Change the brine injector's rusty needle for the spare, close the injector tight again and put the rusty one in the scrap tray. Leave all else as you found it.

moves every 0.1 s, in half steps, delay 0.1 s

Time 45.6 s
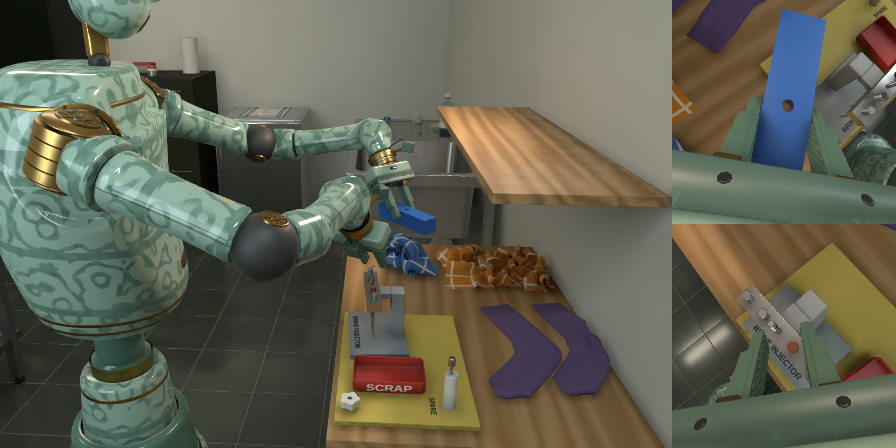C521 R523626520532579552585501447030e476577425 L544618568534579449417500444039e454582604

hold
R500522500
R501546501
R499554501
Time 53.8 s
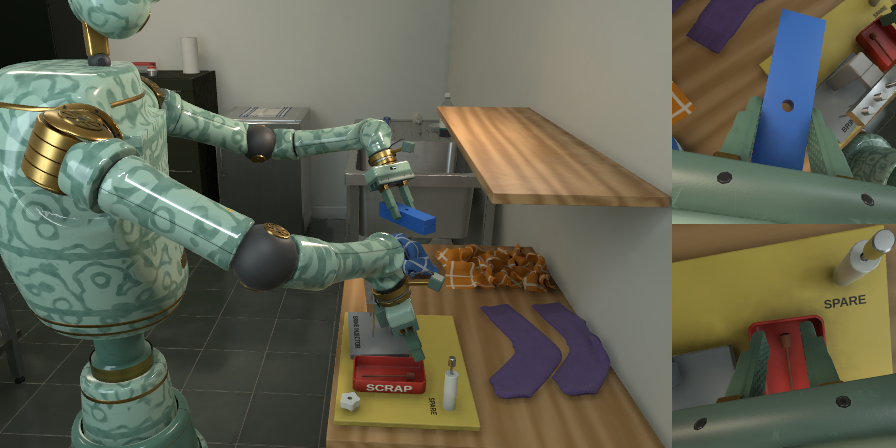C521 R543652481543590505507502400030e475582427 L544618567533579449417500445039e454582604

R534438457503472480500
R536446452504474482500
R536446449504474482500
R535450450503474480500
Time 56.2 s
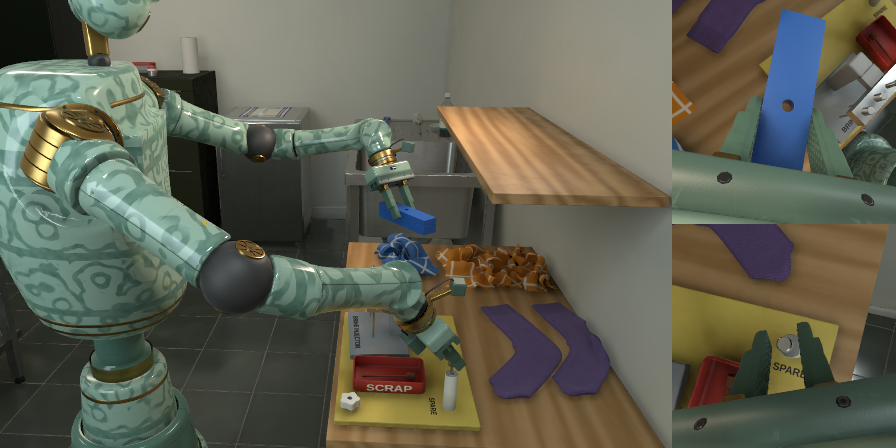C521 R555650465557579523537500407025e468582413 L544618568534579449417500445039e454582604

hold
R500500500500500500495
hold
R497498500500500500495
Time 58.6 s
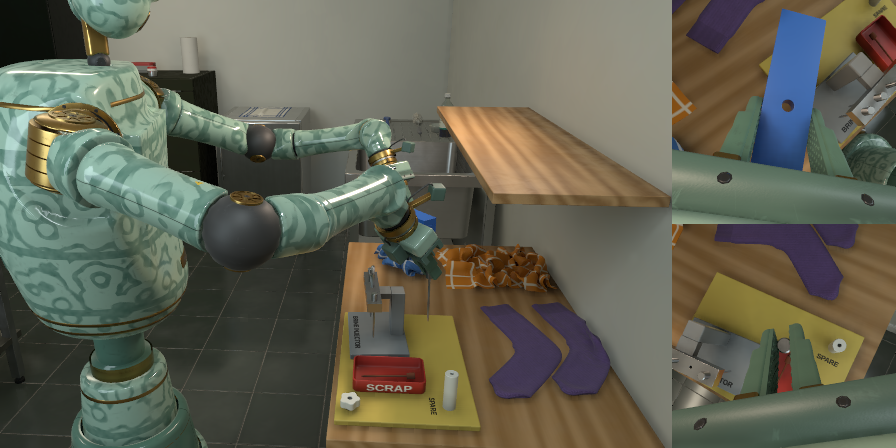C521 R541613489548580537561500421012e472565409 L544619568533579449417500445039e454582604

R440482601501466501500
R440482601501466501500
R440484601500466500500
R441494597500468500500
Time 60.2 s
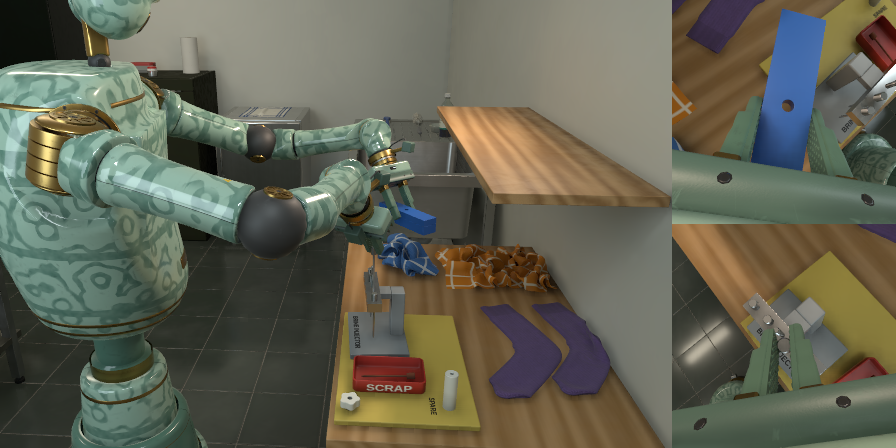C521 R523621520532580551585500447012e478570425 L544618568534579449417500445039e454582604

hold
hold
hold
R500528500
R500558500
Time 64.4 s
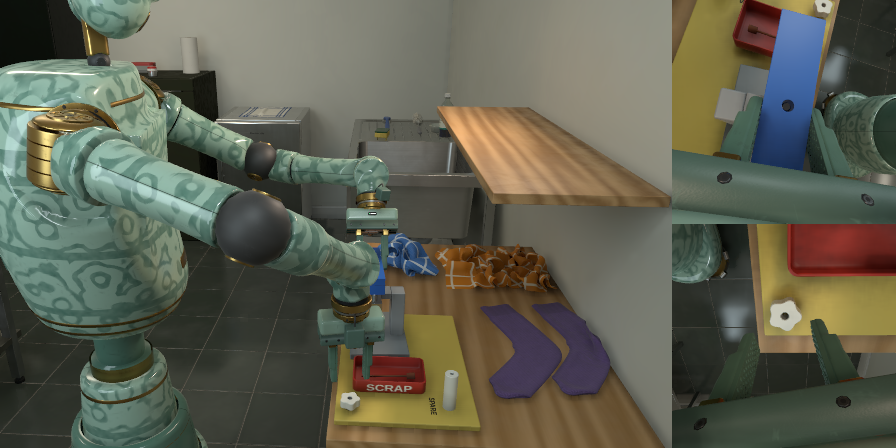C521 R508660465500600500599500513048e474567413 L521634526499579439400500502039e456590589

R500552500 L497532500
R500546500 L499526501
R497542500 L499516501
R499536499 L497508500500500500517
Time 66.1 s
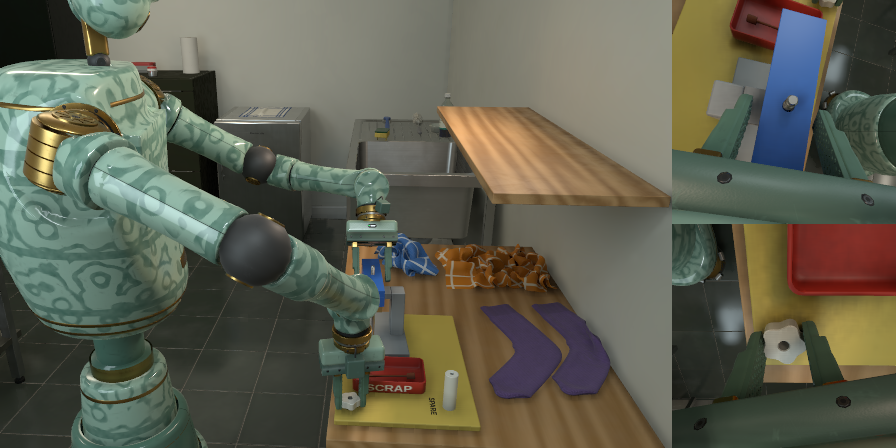C521 R508672465500600500599500515033e474574417 L521638526499579439400499502056e456591588

R500412508500480500500 L514430528500488500500
R502406518500472500500 L527440552500478500500
R510410538500468500500 L540454576499470499500
R515420556500466500500 L549468587499464499500
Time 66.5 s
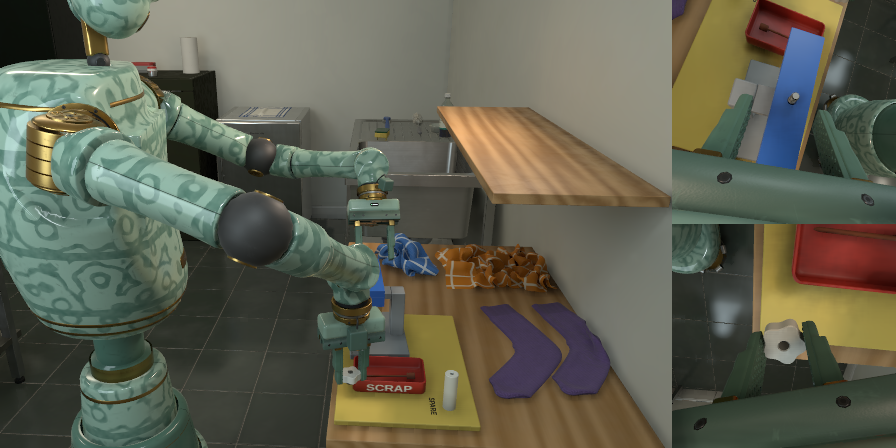C521 R508655467501600500595499530033e476562415 L525626533506579440400500491056e456587596

R516430572499464501500 L550478592500462500500e490494530
R518440582499464501500 L550478592500462500500
R519446586501466501500 L549480593500462500500
R520450588501466501500 L547480592500464500500
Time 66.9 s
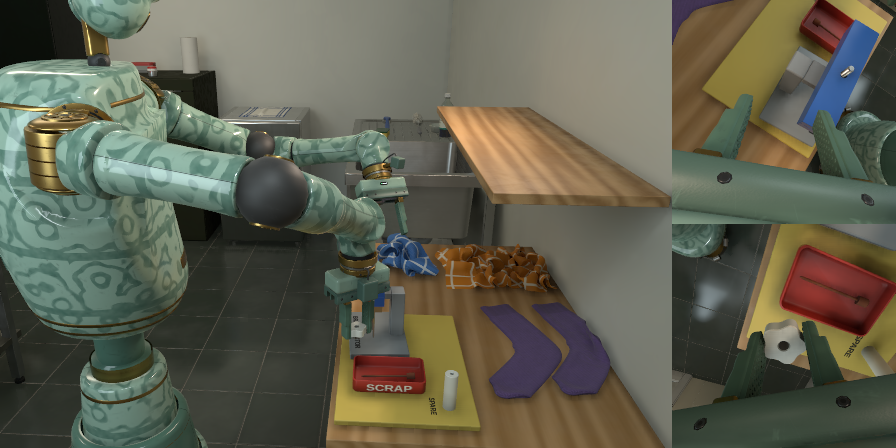C521 R512641483500600499584501554033e481555427 L536622552522579443407500464056e454584602

R522450586501466499500 L540482576501468499500
R520450588501466499500 L532486559501474499500
R520450588500466500500 L517492534
R520450588500466500500 L506498511500496500500
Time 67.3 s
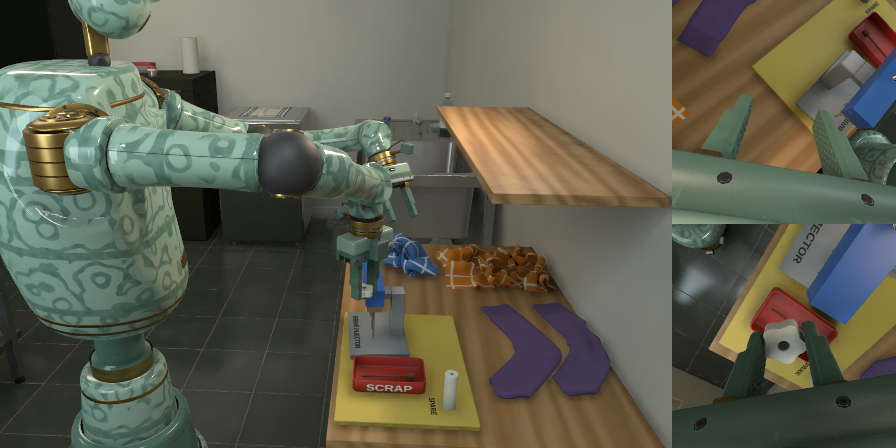C521 R516631502500600500568500573033e484551444 L544618567533579449416500445056e454582605

R520450588501466499500 L500500500
R520452585501466499500
R517458571501472499500
R513468555501478499500
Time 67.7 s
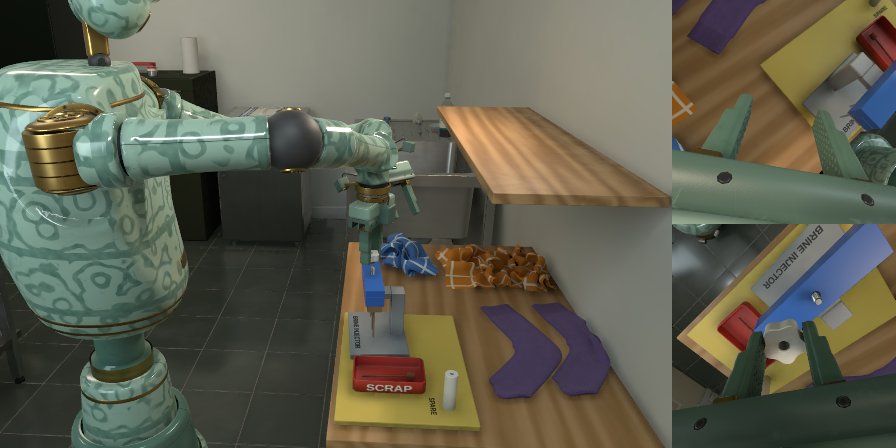C521 R521621520499600500549500587033e483547462 L544618568534579449417500445056e454581604

R507482530
R501492510500496500500
hold
R499500499
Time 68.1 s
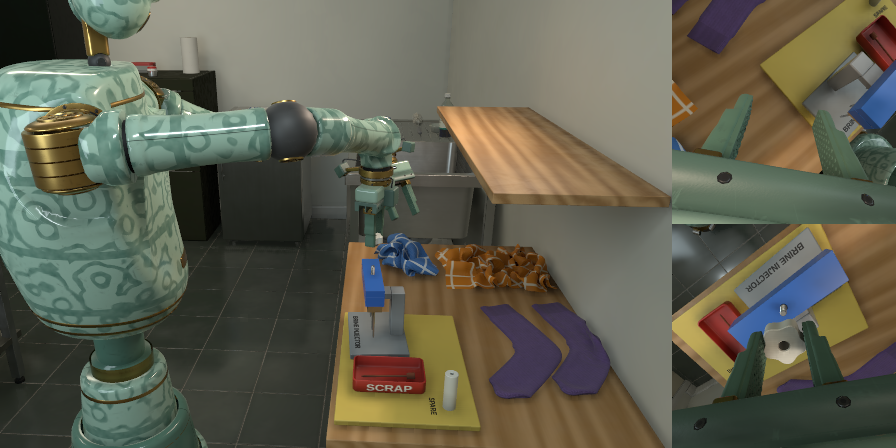C521 R522617525500600500542500591033e482547467 L544618568534579449417500445056e454582604

hold
hold
R499520499
R499540499
R499546499
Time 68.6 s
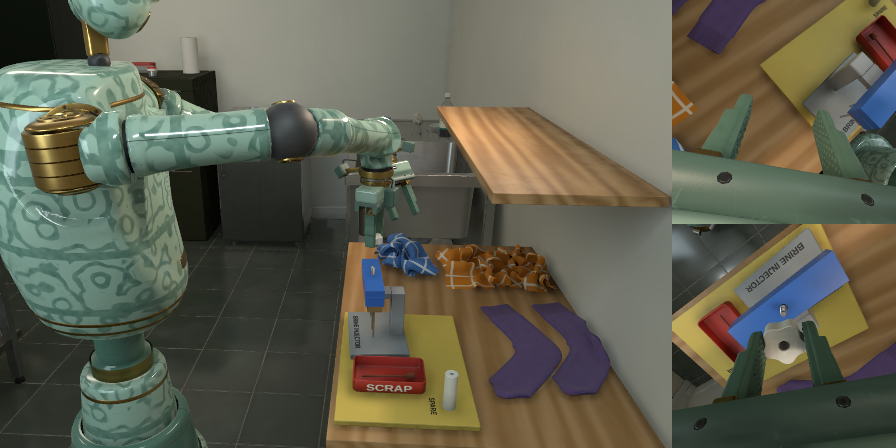C521 R522622525499600500542500591033e482550467 L544618568534579449417500445056e454582605

R499540499
R497532500
R497522500
R500518500
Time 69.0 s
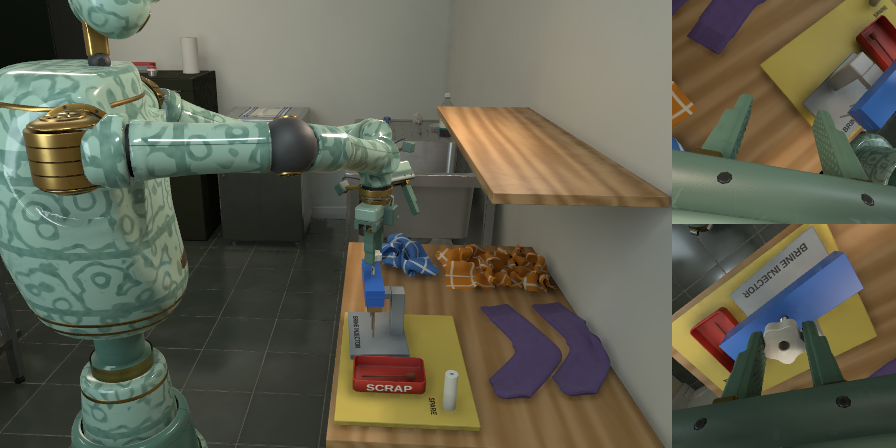C521 R522629525499600500542500591033e481554468 L544618568534579449417500445056e454582605

R500516500
R499510499
R499504499
hold
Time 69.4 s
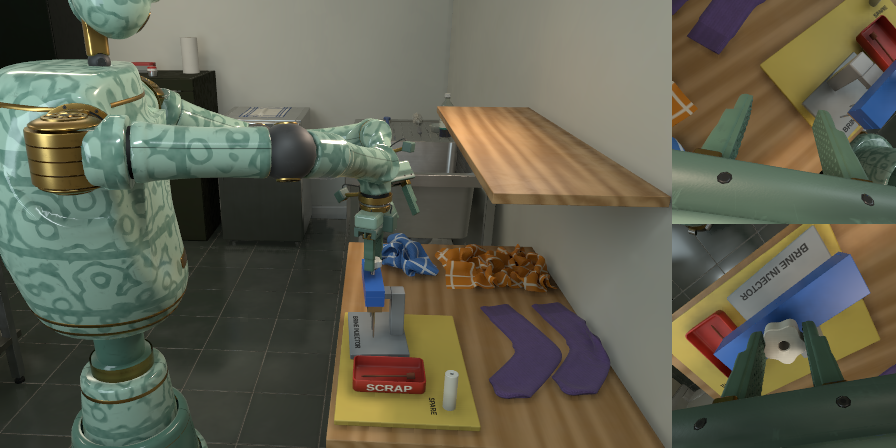C521 R522631525500600500542500591033e481556468 L544619568534579449417500445056e454581605

hold
R499506501
R499514501499506499500
R499512499499546499500
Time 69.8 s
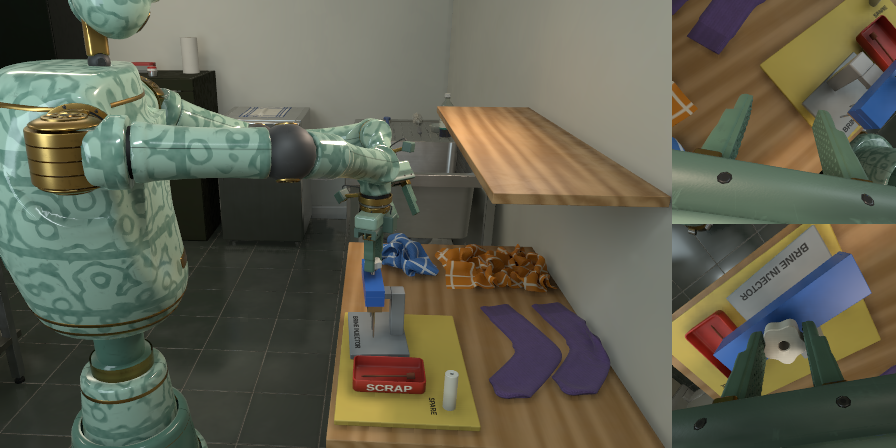C521 R522633525500600500543500590033e481557469 L544618568534579449417500445056e454582604

R499504499500588500500
R500502500500610500500
R500502500500616500500
R500502500500616500500
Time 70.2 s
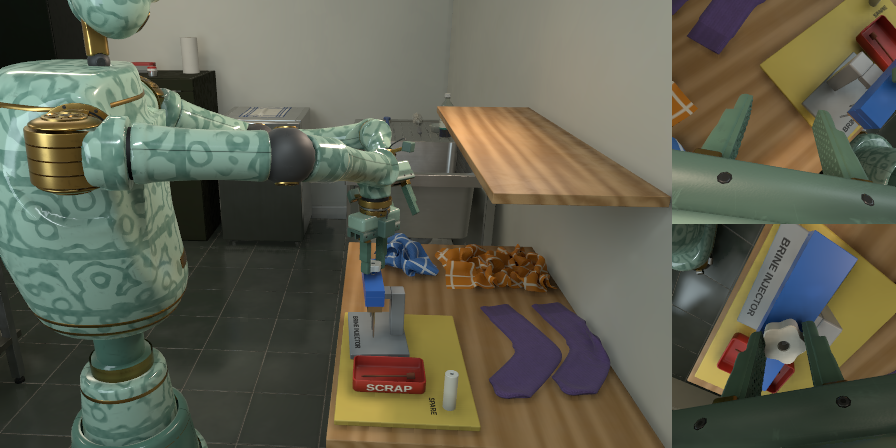C521 R522633525500600500592500539033e481558469 L544618568534579449417500445056e454582604

R500502500499616499500
R500502500499616499500
R500502500499616499500
R500502500499616499500
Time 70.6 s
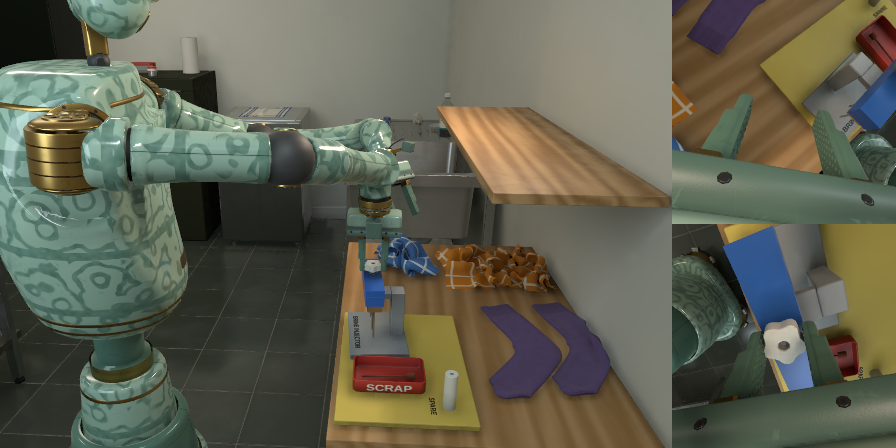C521 R522633525499600500595501468033e481559469 L544618568534579449417500445056e454582604

R500502500499616499500
R500502500499616499500
R500502500499616499500
R500502500497616500500
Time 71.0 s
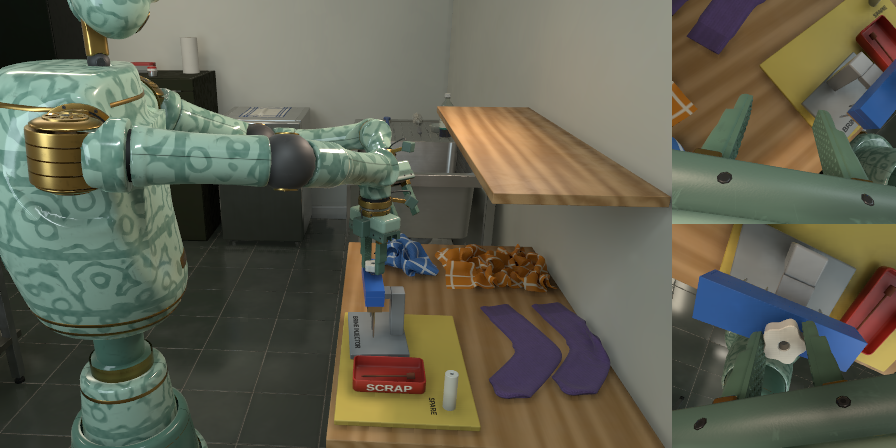C521 R522633525500600501530501404033e481560468 L544618568534579449417500445056e454582604

R500502500497616500500
R500502500497616500500e496516499
R500502500497616500500
R500502500497616500500
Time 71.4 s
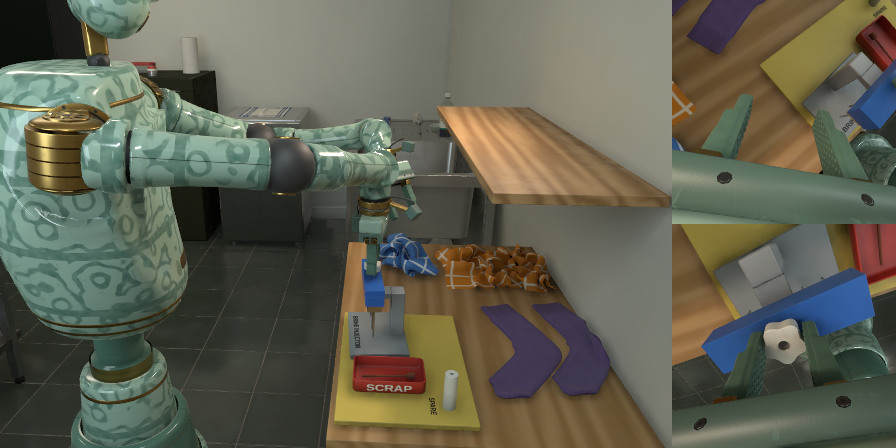C521 R522633525500600501458501409033e481562467 L544618568534579449417500445056e454581604

R500502500499616501500
R500502500499618501500
R500502500499616501500
R499502501499616501500
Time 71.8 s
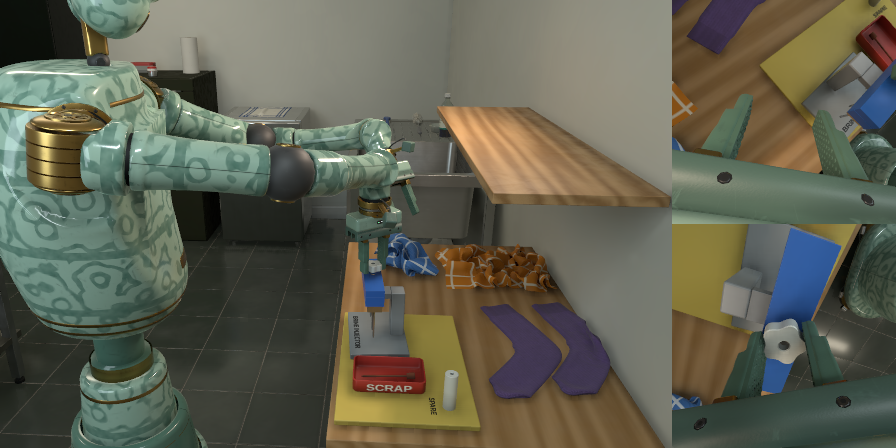C521 R522634525501600501404501471033e481564467 L544618568534579449417500445056e454581604

R499502501499614501500
R499502501499604501500
R499502501499588501500
R499502501500560500500
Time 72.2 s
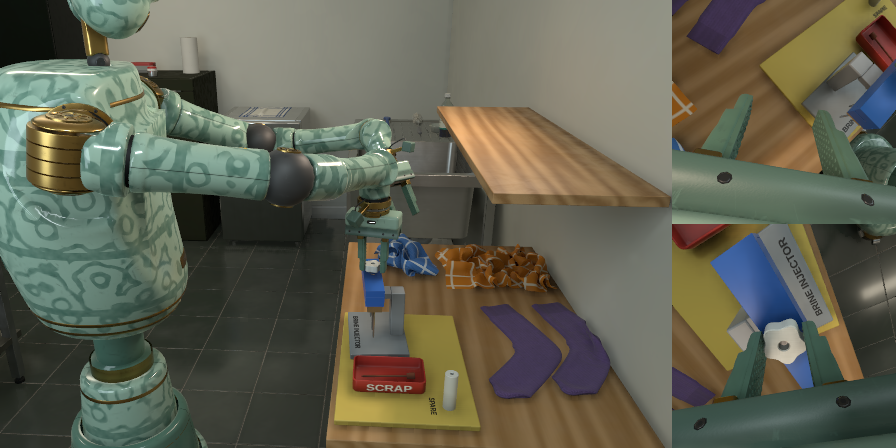C521 R522634525501600500411501546033e480566467 L544618568534579449417500445056e454581604

R499502501500524500515
R499502501500466503500
R500500500500414503500
R499498499500390500500
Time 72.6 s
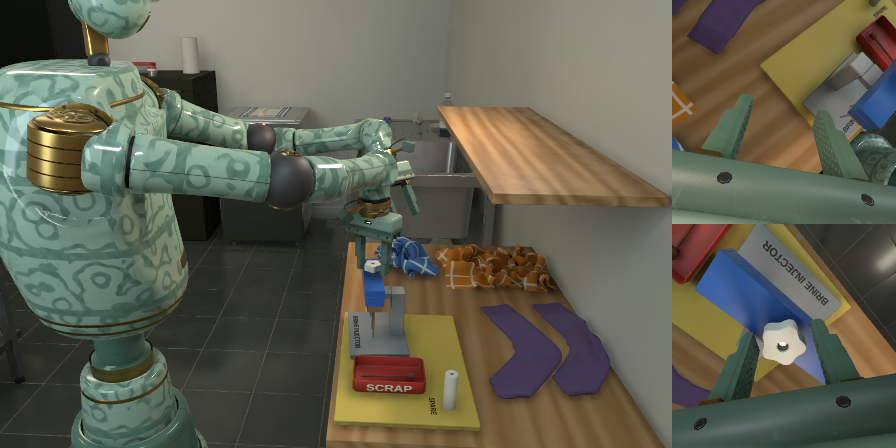C521 R522634525500600500411500545048e480565467 L544619568534579449417500445056e454581604

R499498499501386499500
R499498499500384500500
R500498500500384500500
R500498500500386500500
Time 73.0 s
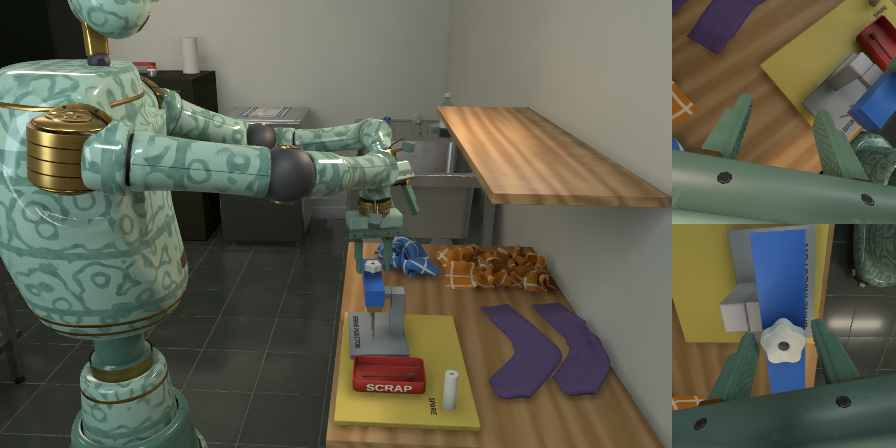C521 R522634525500600500407500464048e481563467 L544618568534579449417500445056e454581604

R499498499500386500500
R499498499500384500500
R499500499501384501500
R500500500501386501500
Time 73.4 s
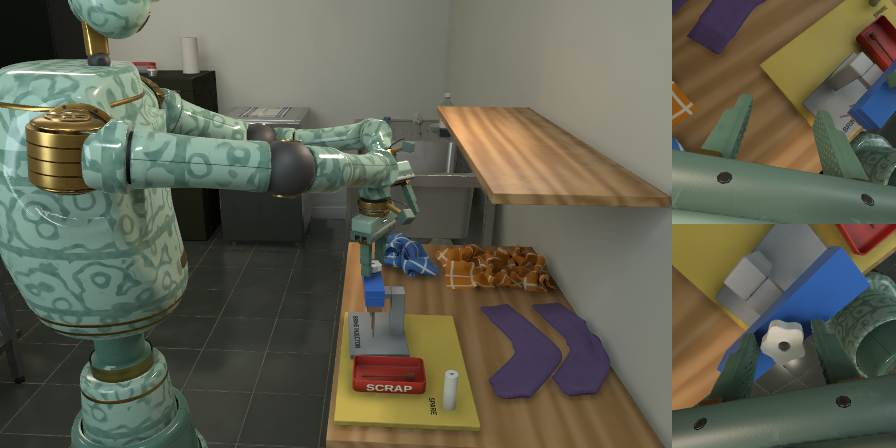C521 R522634525500600500464500407048e481561468 L544618568534579449417500445056e454581604

R499498501500386500500
R497498500500386500500
R499498499500384500500
R500498500500384500500
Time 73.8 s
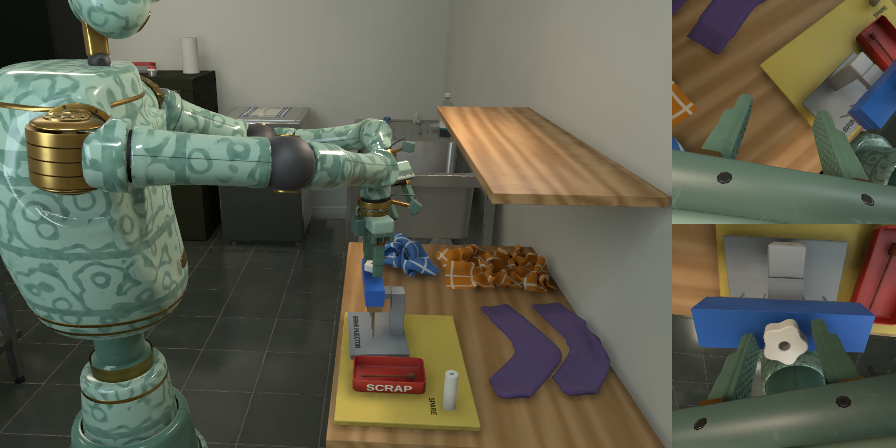C521 R522634525500600500545500411048e481559468 L544618568534579449417500445056e454581604

R500498500500384500500
R497500500501386501500
R499500499501386501500
R500498500501386501500
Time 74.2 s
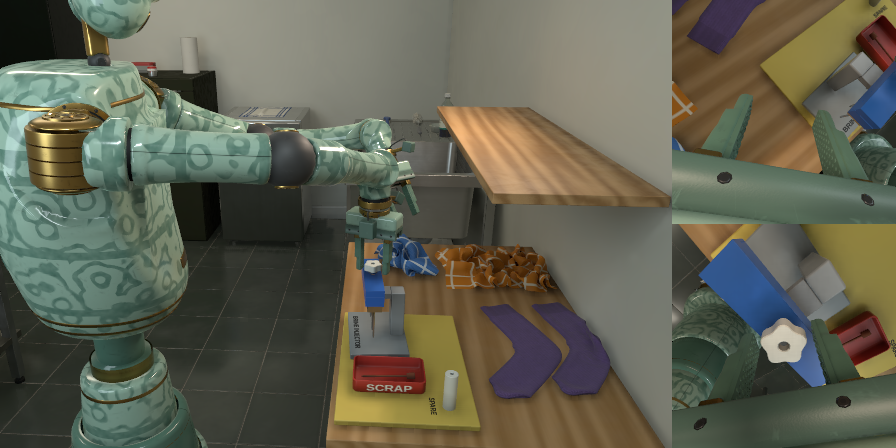C521 R522634525500600500597500474048e481558469 L544618568534579449417500445056e454581604

R500498500500384500500
R497498500500384500500
R499498499500386500500
R499500499500386500500
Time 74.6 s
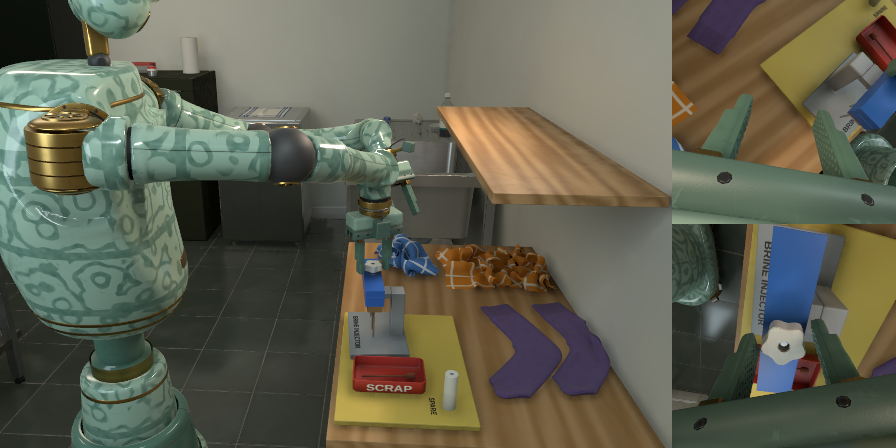C521 R522634525500600500578500563048e481557469 L544618568534579449417500445056e454581604

R500500500501384501500
R500498500501384501500
R500498500500390500500
R499498499500410500500
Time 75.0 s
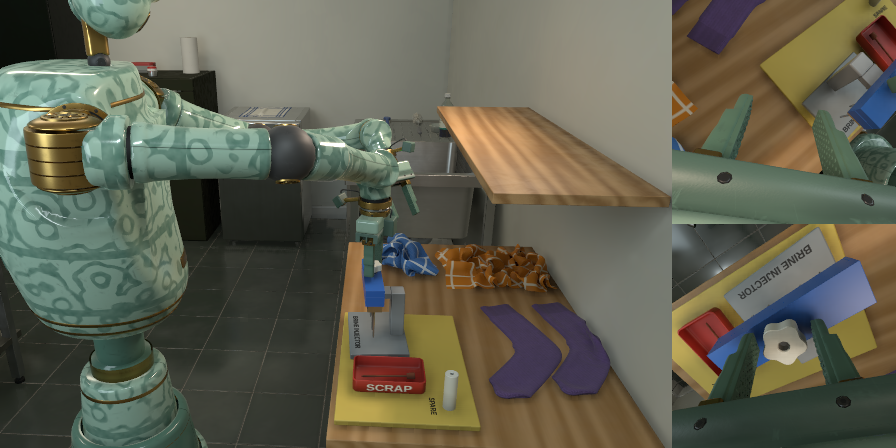C521 R522634525500600500516500599048e481556469 L544618568534579449417500445056e454581604

R499498499500432500460
R499500499500460500460
R499500499500480500466
hold
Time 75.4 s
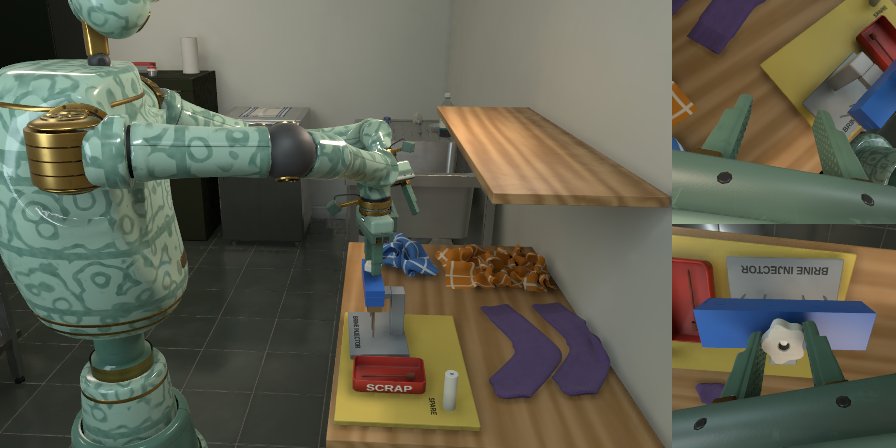C521 R522633525500600500473500596034e481556469 L544618568534579449417500445056e454581604

hold
R500500500500546500500
R500500500500594500500
R499500499500614500500
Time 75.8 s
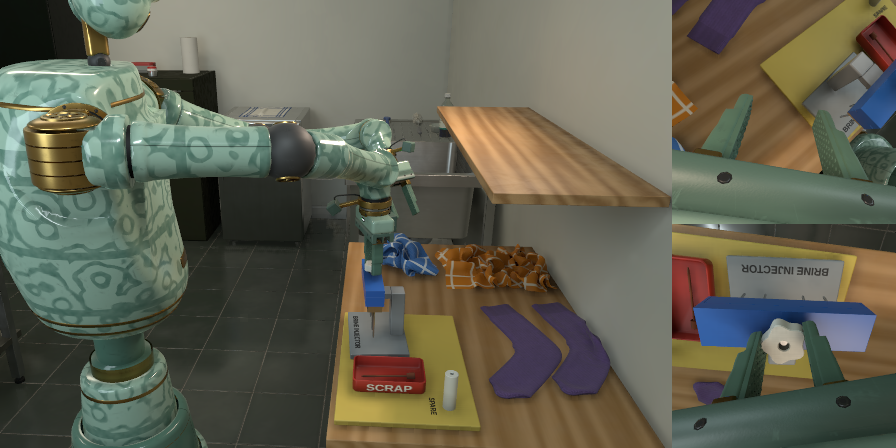C521 R522634525500600500504500600034e481556470 L544618568534579449417500445056e454581604

R499500499500614500500
R499500499500614500500
R499500499499616499500e500512497
R499500499499616499500
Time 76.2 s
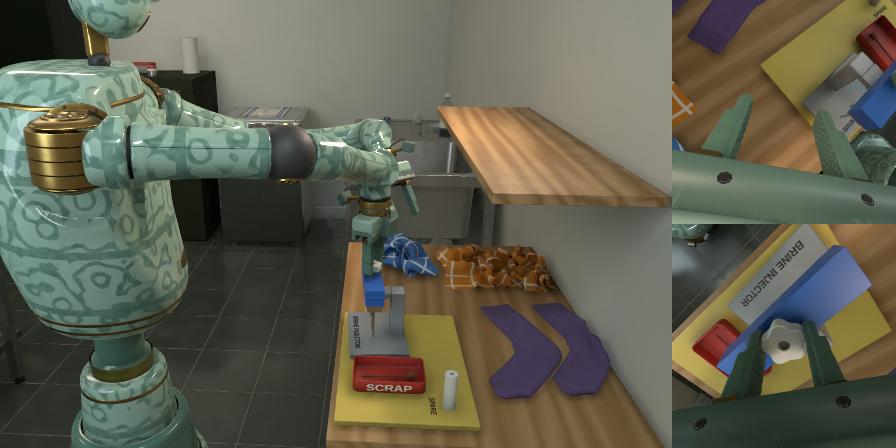C521 R522634525500600500577500564034e481557469 L544618568534579449417500445056e454581604

R500500500500616500500
R500500500500616500500
R500500500500614500500
R500500500500614500500
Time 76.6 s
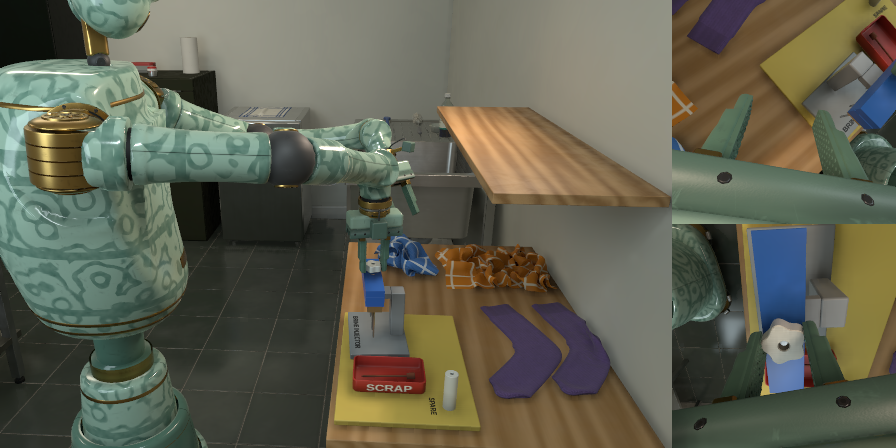C521 R522634525500600500600500496034e481559469 L544618568534579449417500445056e454581604

R499500499499616499500
R499500499499616499500
R500500500500616500500
R500500500499614499500
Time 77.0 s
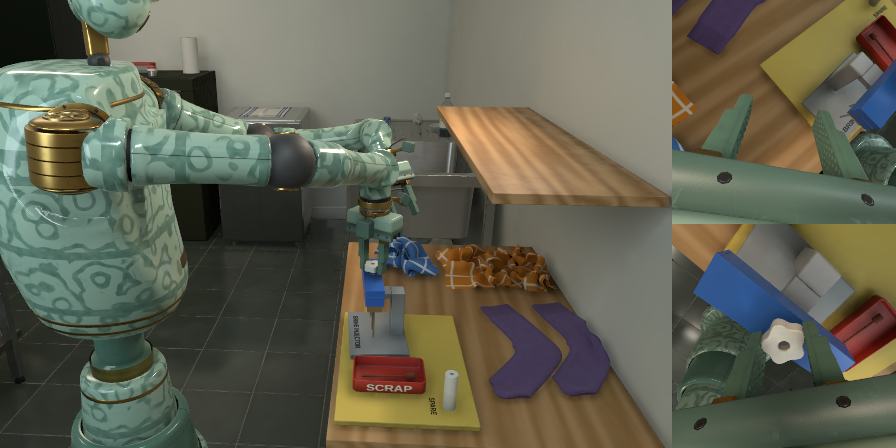C521 R522634525500600500564501423034e481560468 L544619568534579449417500445056e454581604

R500500500499614499500
R500500500500616500500
R500500500500616500500
R500500500497614500500
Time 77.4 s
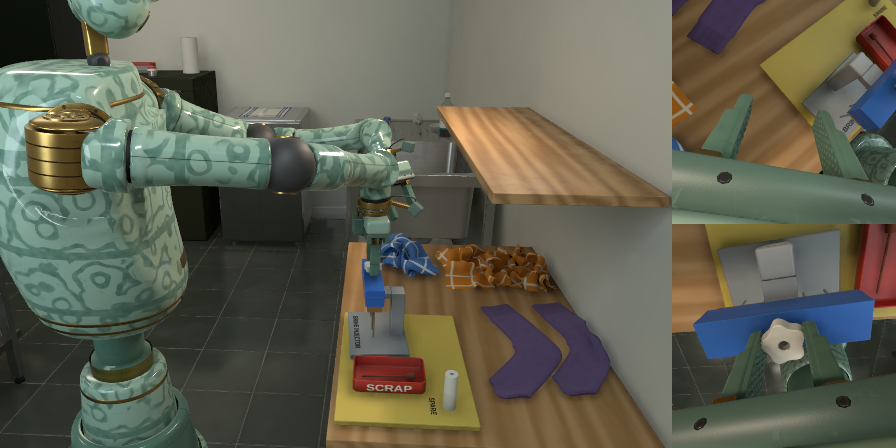C521 R522634525500600501486501401034e481561467 L544618568534579449417500445056e454581604

R500500500499614501500
R499500501500616500500
R499500501500616500500
R499500501500616500500
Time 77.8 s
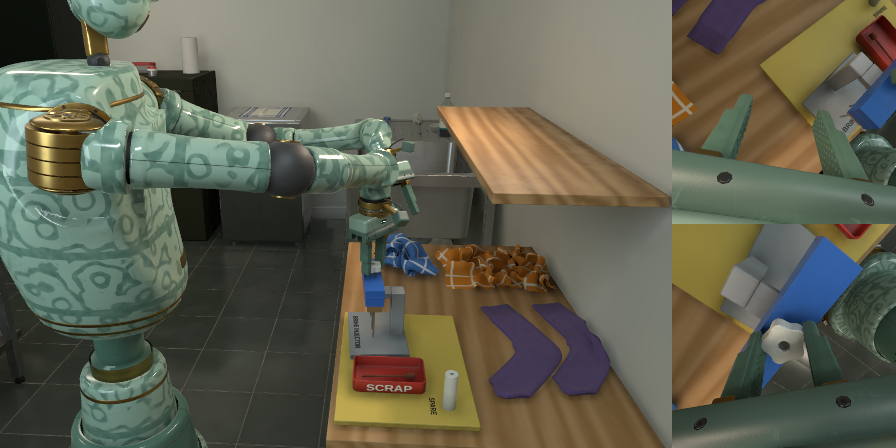C521 R522634525500600500417500444034e481563467 L544618568534579449417500445056e454581604

R499500501500616500500
R499500501500614500500
R499500501500610500500
R499500501500590500500e497516500
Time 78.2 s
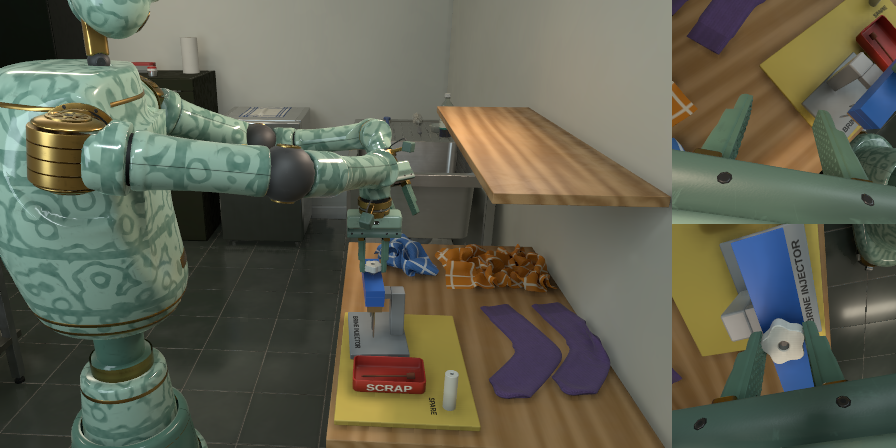C521 R522634525500600500406500533034e481564467 L544618568534579449417500445056e454581604

R499500501500564500500
R499500501500540500500
R499500501500514500514
R499500501500464500500
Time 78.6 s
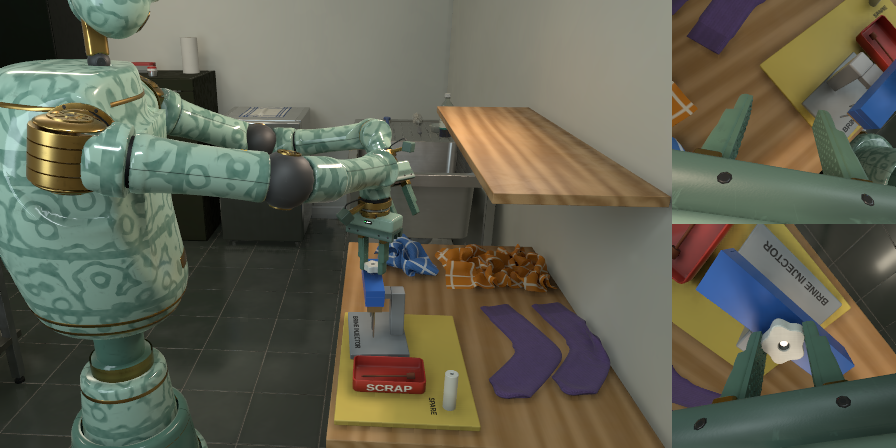C521 R522634525500600500421500561040e480566467 L544618568534579449417500445056e454581604

R500498500500414500500
R499498499500390500500
R499498499500386500500
R499500499500384500500
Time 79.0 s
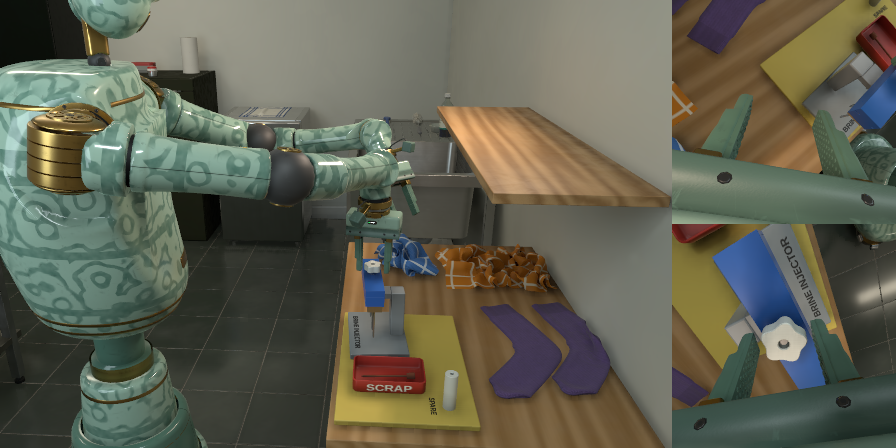C521 R522634525500600500400500506048e481564467 L544618568534579449417500445056e454581604

R500498500500384500500
R500498500500386500500
R499500499500386500500
R499500499500384500500
